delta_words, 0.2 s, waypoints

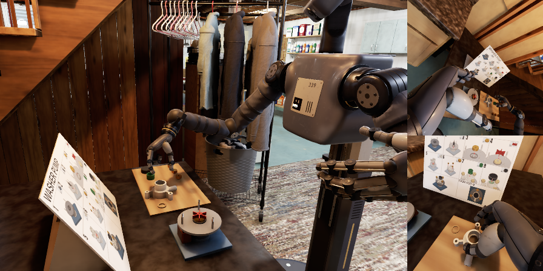R -138 399 877, 26 84 -47, -88 0 -48, 35, tips 15 12 124, 15 82 125, 6 43 75, -10 40 66, -22 39 60. L 236 138 398, -50 11 86, 76 -41 50, 96, tips 15 12 123, 21 -106 124, 4 -106 125, -13 -107 122, -28 -104 102. Base. Camera 1281, 1 29 96, 100 -3 0

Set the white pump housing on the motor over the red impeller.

R left 16 down 9 away 23 tipnear 1 cw 5 tipright 1 open 1t500500500i500501500m500500500r500500500l500500500 L right 0 tipaway 0t500500500 B500500500
